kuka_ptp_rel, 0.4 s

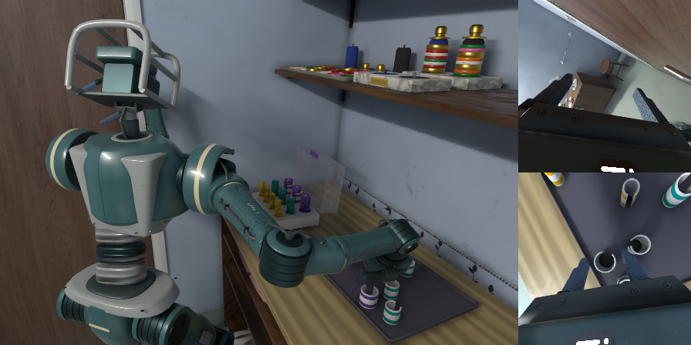R joints 99 136 -103 94 -73 75 -72, 132 -630 82, 39 19 -90, 44 -90 0, 59. L joints 67 -16 0 115 43 110 107, 243 329 451, -49 75 -44, 45 -22 -87, 110. Torso joints 345. Base. Camera -659 -573 667, 88 30 -36, 32 -95 1

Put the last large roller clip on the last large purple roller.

R: PTP_REL {A1 1.21, A2 0.14, A3 -4.00, A4 -0.49, A5 -0.70, A6 -2.85, A7 -1.33}
